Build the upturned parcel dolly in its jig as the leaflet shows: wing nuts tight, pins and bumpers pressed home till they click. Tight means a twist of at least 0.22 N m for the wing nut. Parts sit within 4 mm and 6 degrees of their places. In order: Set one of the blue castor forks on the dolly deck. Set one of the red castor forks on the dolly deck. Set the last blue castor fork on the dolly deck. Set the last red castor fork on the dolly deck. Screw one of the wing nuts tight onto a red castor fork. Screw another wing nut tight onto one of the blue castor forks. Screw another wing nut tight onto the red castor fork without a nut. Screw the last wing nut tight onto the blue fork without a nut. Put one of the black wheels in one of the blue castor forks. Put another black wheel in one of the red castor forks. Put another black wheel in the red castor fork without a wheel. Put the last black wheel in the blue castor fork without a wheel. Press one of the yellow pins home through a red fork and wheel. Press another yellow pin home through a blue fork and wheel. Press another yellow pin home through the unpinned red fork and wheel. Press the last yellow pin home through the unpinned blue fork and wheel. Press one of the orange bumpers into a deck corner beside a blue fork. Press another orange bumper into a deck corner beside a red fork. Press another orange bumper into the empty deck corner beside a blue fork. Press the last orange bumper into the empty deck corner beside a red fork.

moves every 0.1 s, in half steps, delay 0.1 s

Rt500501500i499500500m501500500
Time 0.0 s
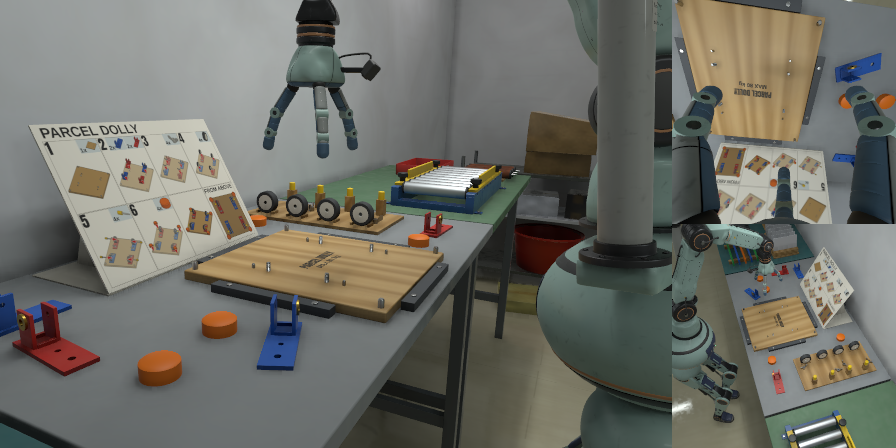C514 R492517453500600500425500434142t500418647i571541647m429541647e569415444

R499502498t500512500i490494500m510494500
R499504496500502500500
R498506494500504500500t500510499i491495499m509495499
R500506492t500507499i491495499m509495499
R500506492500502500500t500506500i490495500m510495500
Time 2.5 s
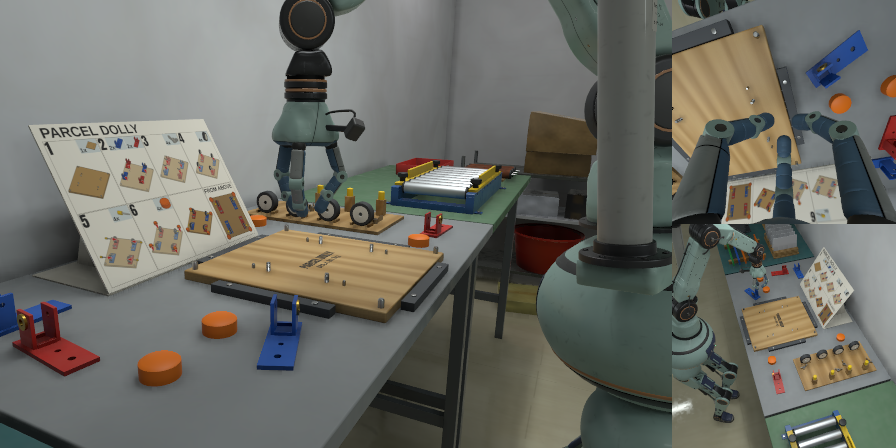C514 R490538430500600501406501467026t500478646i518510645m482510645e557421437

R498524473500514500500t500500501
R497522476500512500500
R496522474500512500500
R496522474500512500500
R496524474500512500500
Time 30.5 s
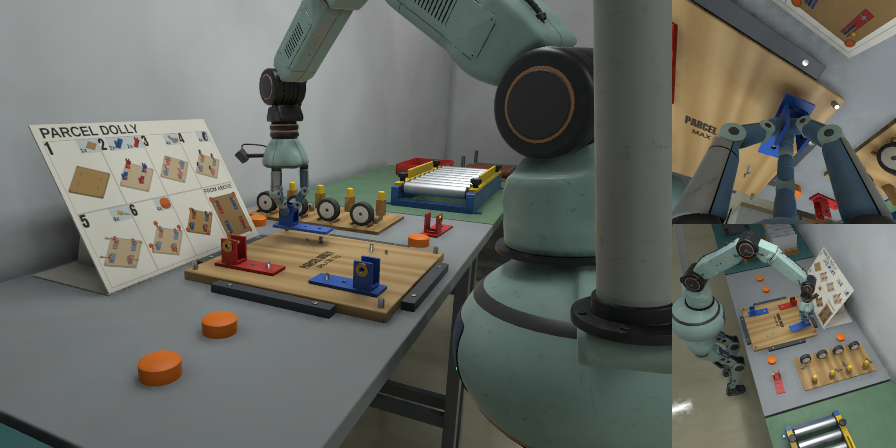C514 R475557511504600497543501590000t500490644i506504644m497504645e515446455

hold
hold
R501500498502504499500
R503502497501510498500
R505504496501512496500
R504506499503514495500
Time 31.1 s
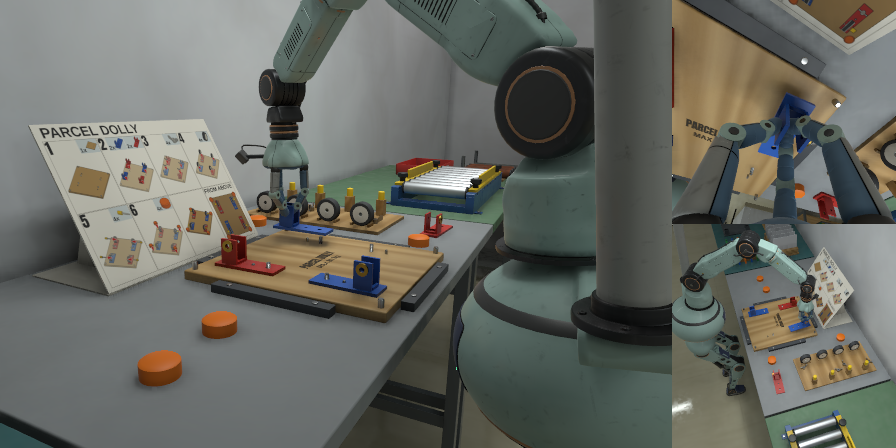C514 R475557511505600498547500588000t500490644i506504644m497504645e515446455

R504506499501512496500
R501506498
R502508499
R500510500
R500508500
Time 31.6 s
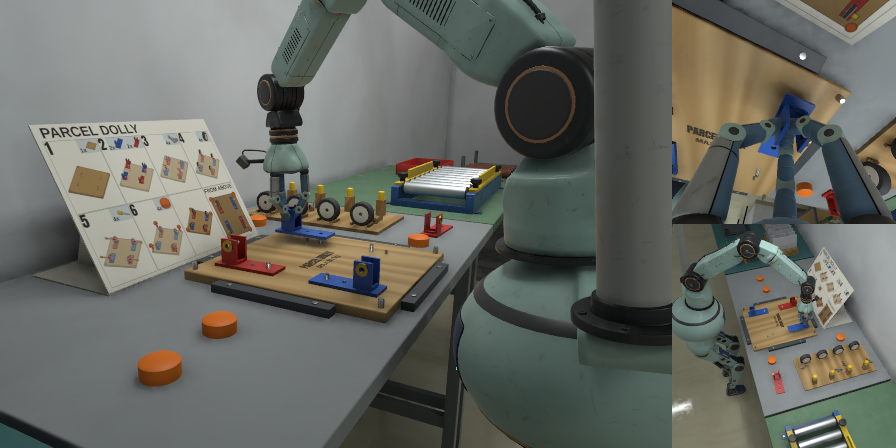C514 R476560511507600498553498585000t500490644i506504644m497504645e514447455

R500508500
R500508500
R500510500
R500510500
R500508500
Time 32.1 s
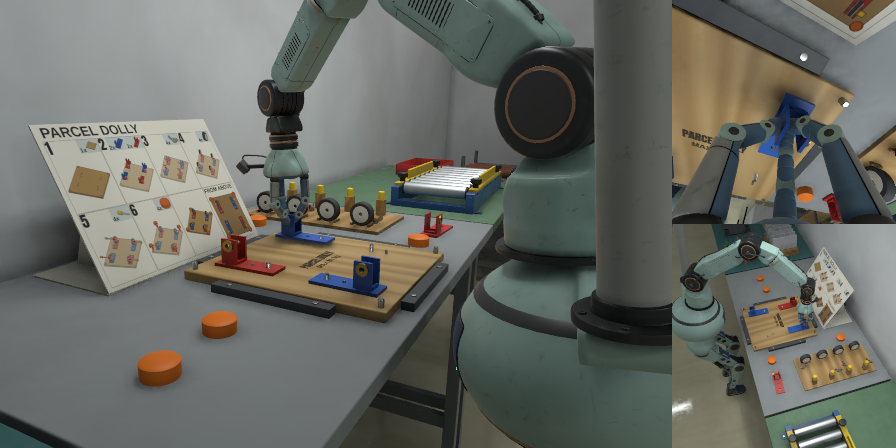C514 R476562511507600498553498585000t500490644i506504644m497504645e514448456

R500508500
R500508500
R500506500
R500498500
R500498500
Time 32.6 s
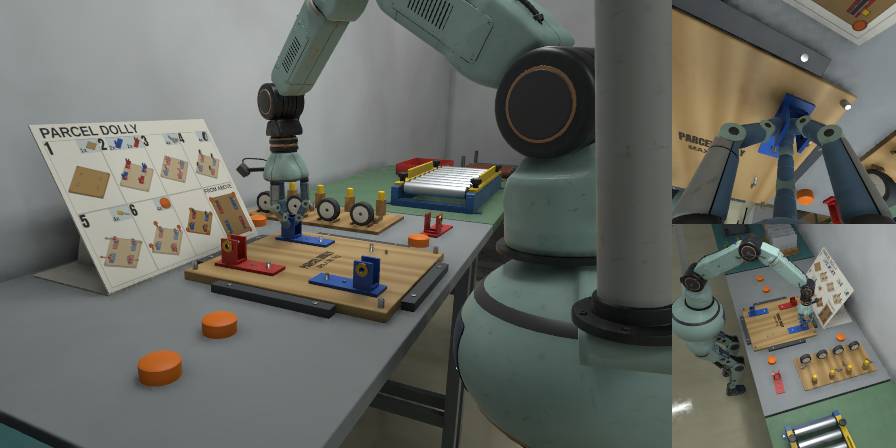C514 R476564511507600498553498585000t500490644i506504644m497505645e513449456

hold
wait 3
R500500500t500518489i477487482m522485481
R499500498t500500501i499500500m501500500
Rt500498500i502501500m498501500
R500498500t500496500i503502500m497502500
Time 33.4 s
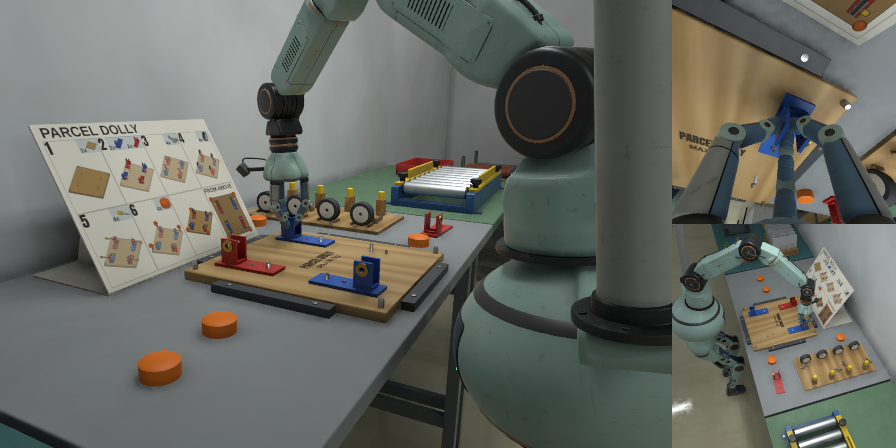C514 R476563511507600498553498585002t500489646i508505645m496506646e513449456

R500488500t500492500i506503500m489504500
R502472501500498500500t500497500i502500500m494501500
R516460504500492500500t500492501i508504501m488504500
R531454512498482501500i507504501
R554462521499470502500
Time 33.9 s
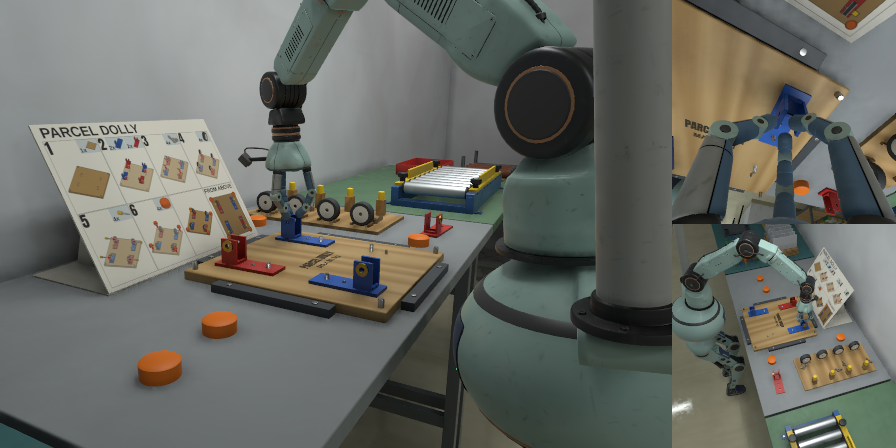C514 R478557511507600498549498587020t500480646i514508645m486510646e515446455

R578474531499458502500i504502501m496501501
R597490538497448503500
R611502542497442503500
R611508542499442502500
R611508544499440502500
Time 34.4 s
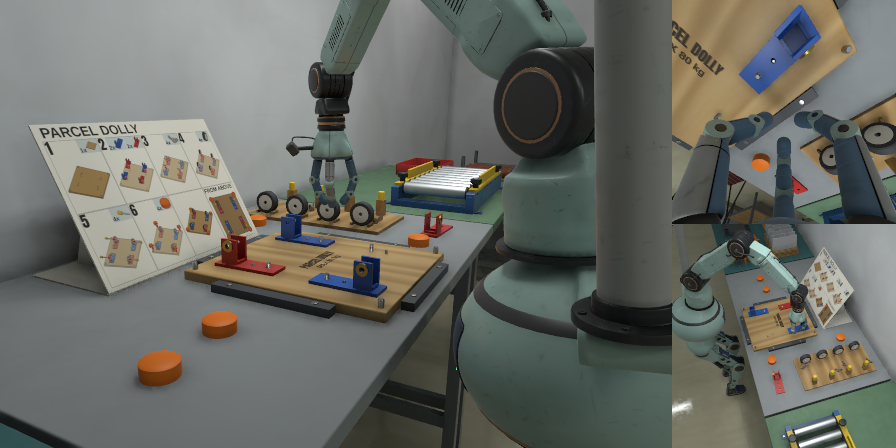C514 R502553521505600498506501600029t500477646i519511646m480511647e527439457

R613510544499440502500
R613510544499440502500
R613508544501440502500
R611508542501440502500
R613508544501440502500
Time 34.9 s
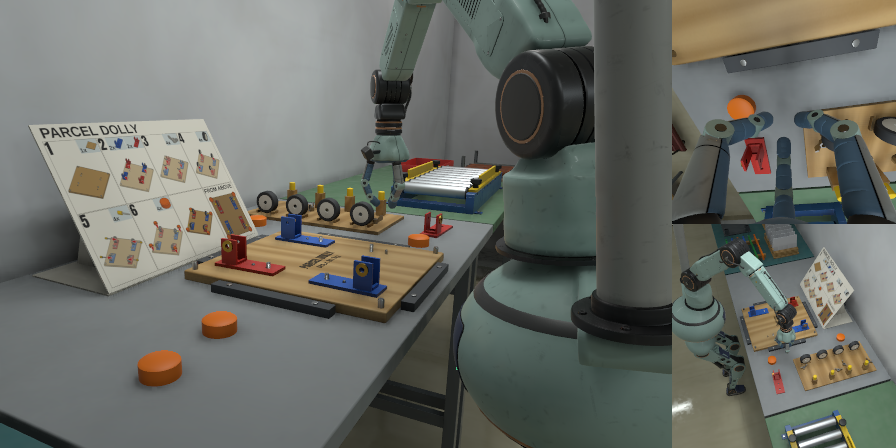C514 R533555533502600499452502588030t500477646i519511647m480511647e541440464

R611510544501442502500
R601508539502446499500
R587506533502454499500
R561504523500466500500
R536504514500480500500
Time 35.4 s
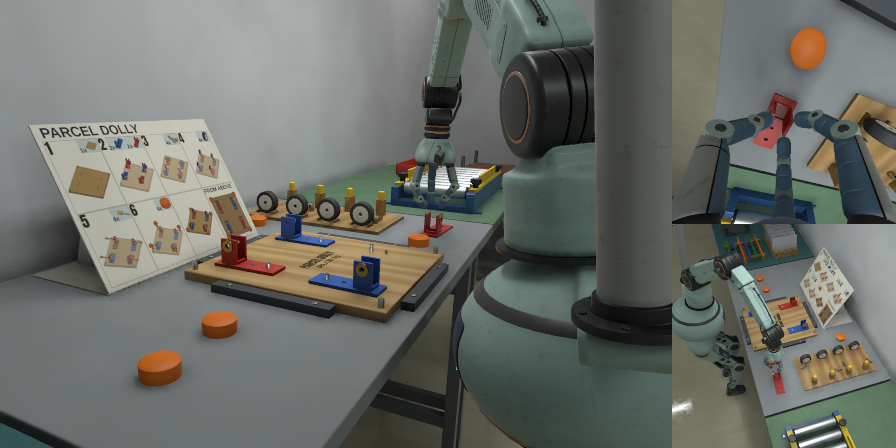C514 R560557544500600500417500555030t500477646i519511647m480511647e556445472

R517502508502490499500
hold
hold
hold
hold
R498506501
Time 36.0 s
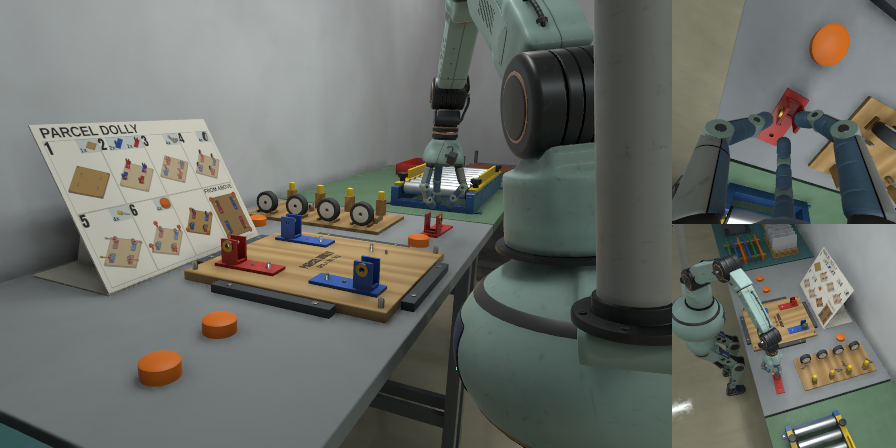C514 R563558545500600500413500549030t500477646i519511647m480511647e558446473

R498514501
R499526502
R499536502t500504500i496498500m505498500
R500536500
R500530500500502500500t500504500i496498500m505497500
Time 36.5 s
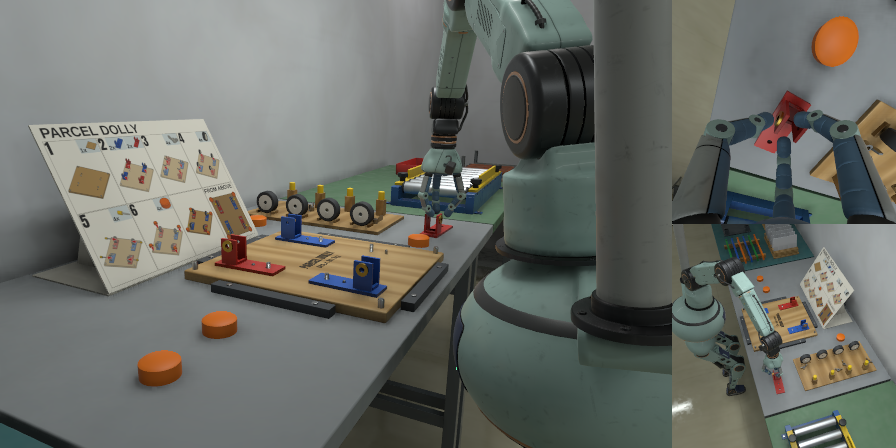C514 R563564545500600500413500549026t500479646i518510647m482511647e558449475

R500520500t500504500i496498500m505497500
R500512500t500504500i496498500m505497500
Rt500504500i496497500m505497500
Rt500504501i495497500m505497500
Rt500502500i495497500m505497499
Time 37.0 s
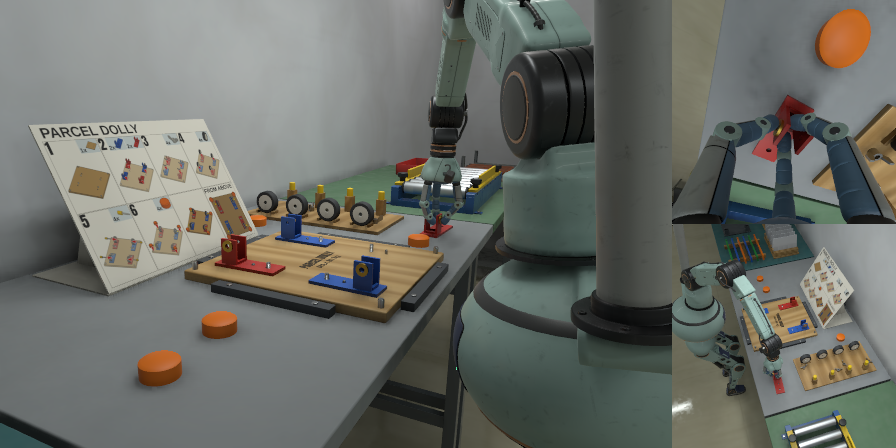C514 R563568545500600500413500550013t500485646i512507647m489507647e558452477

Rt500499500i499500500m506496499
Rm506496499
Rt500502499i498498499m502498499
Rt500518492i480488487m518489486
Rt500531481i465480469m532480468
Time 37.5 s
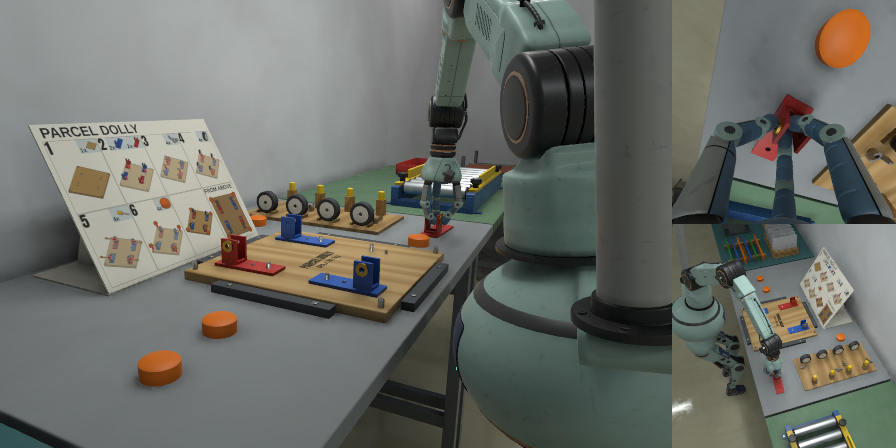C514 R563568545500600500413500550007t500484647i509506647m494505647e558452477

R499498498500498500500t500538470i460476454m538476452
R496492495500494500500t500534472
R492482486500486500500t500533473m538476453
R483472463501468502500t500532475
R472466440501450502500t500531476
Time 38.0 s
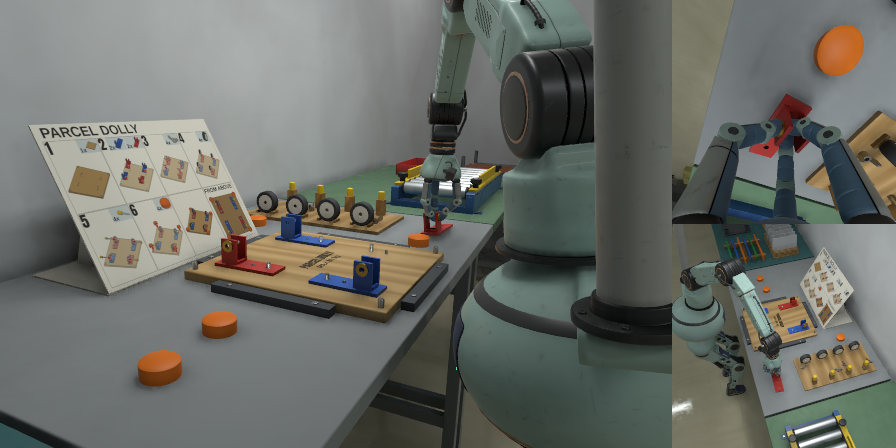C514 R562565543500600500409500542000t500492643i505506645m496505645e558450475

R460468414501430502500
R450472396502416501500
R447474386502410501500
R446476381502406501500
R446480381502404499500
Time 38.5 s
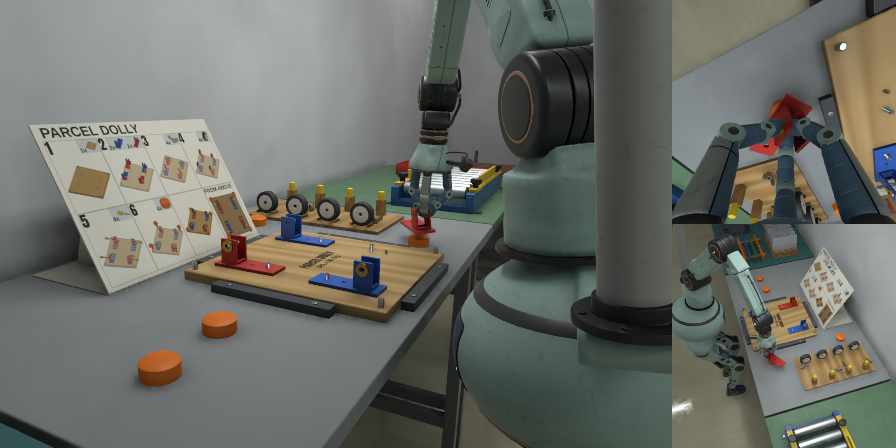C514 R550558517498600502404498472000t500492643i505506645m496505645e551432460

R447482384502406499500
R456490402502420501500
R465500423501434502500
R477506452500452500500
R489508476500472500500
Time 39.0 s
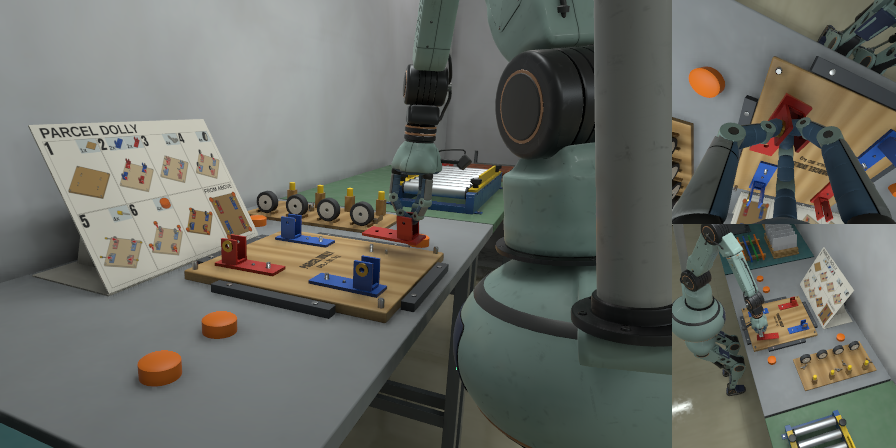C514 R538555490496600502449500414000t500492643i505506645m496506645e545420442

R497506488
hold
hold
hold
hold
R500500500497498503500
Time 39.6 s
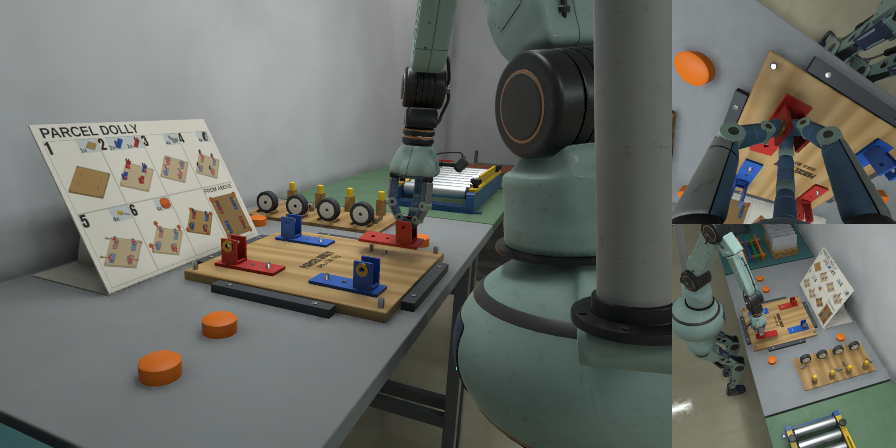C514 R537557488496600502456500410000t500492643i505506645m496505645e544420442

R501502502493498504500
R502502501489498505500
R504502501488498508500
R504504501490498507500
R504504501490498507500
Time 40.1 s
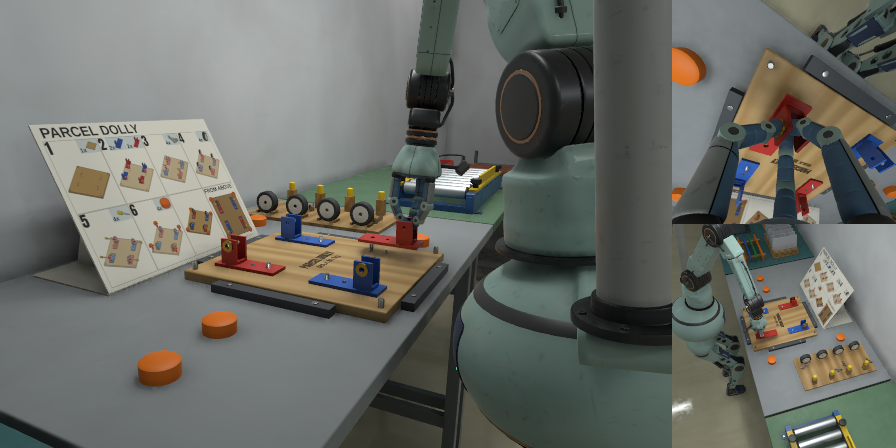C514 R537557488491599494458490410000t500492643i505506645m496505645e545421445

R502504501492498507500m537475454
R501506502
R500508500
R500508500
R500510500
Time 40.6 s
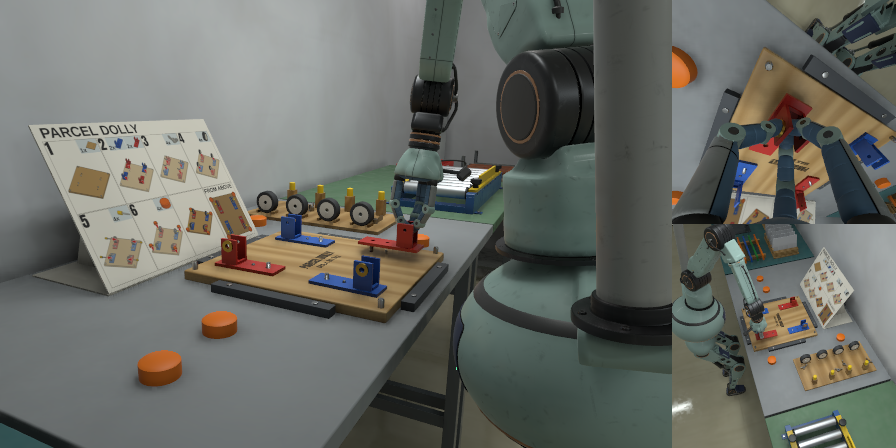C514 R538559488488599489459485410000t500492643i505506645m496505645e547424449

R500510500
R502510499
R502508499
R500508500
R500508500
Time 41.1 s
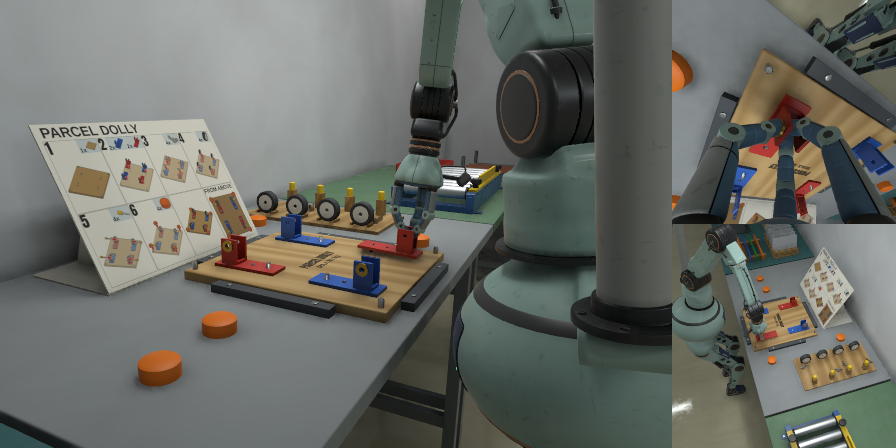C514 R538562488488599489460485410000t500492643i505506645m496505645e546425451

R500508500
R500510500
R500508500
R502498499
Rt500530477
